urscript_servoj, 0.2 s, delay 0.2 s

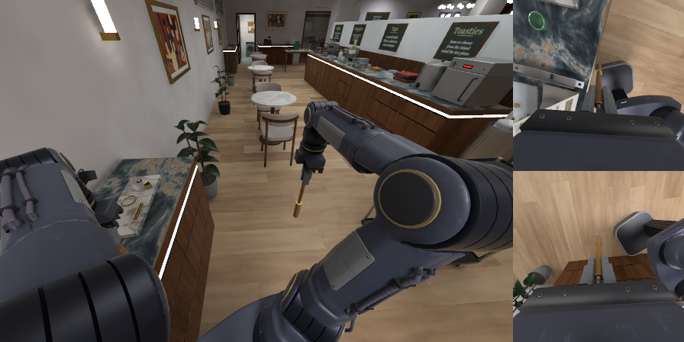R joints 67 -9 40 93 -12 84 -86, 320 -411 290, 0 0 -100, -86 50 0, 12. L joints -75 48 -96 90 28 88 144, 420 151 277, 0 0 -100, -30 -95 0, 12. Torso joints 584. Base. Camera 44 -46 687, 65 -40 -65, -53 -85 0
servoj([1.1685, -0.1496, 0.6998, 1.6271, -0.2120, 1.4709, -1.5058]) # right
rq_move(226) # right
servoj([-1.3171, 0.8292, -1.6673, 1.5652, 0.4942, 1.5314, 2.5143]) # left
rq_move(226) # left
set_torso([0.584])
set_base([0.000, 0.000, 0.0000])

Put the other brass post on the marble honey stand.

servoj([1.1683, -0.1475, 0.7013, 1.6247, -0.2135, 1.4726, -1.5044]) # right
rq_move(255) # right
servoj([-1.3158, 0.8298, -1.6664, 1.5625, 0.4945, 1.5330, 2.5152]) # left
rq_move(255) # left
set_base([0.020, -0.028, 0.0651])
